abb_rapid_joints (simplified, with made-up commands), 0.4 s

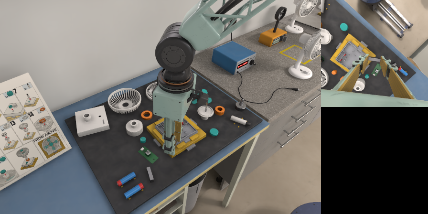R joints 48 38 98 1 44 8, 566 -591 96, 1 1 -100, 84 55 1, 47. Torso joints 53. Camera 850 -235 689, -40 -60 -69, -82 57 -2
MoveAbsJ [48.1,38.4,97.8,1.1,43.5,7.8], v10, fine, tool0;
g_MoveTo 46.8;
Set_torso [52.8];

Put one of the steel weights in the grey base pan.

MoveAbsJ [53.9,38.4,97.6,0.1,43.9,-28.0], v300, fine, tool0;
g_MoveTo 42.0;
